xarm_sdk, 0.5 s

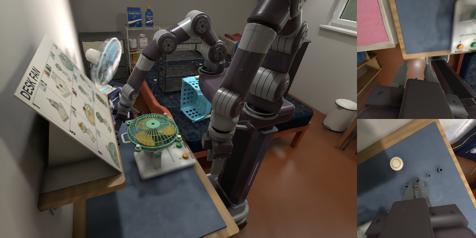R 559 -215 95, 36 -11 -93, -29 -96 0, 14. L 319 310 283, -1 0 -100, -31 -95 1, 45. Base. Camera 605 650 754, -34 -74 -58, -93 37 6
right.set_servo_cartesian([559.0, -215.5, 94.5, -179.8, -22.1, -17.0])
right.set_gripper_position(123)
left.set_servo_cartesian([319.4, 310.2, 283.4, 179.7, 0.4, -18.0])
left.set_gripper_position(405)
base.move(0.0, 0.0, 0.0)

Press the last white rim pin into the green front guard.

right.set_servo_cartesian([525.3, -149.0, 216.9, -180.2, -21.8, -34.9])
right.set_gripper_position(0)
left.set_servo_cartesian([318.9, 310.5, 283.5, 179.7, 0.4, -18.0])
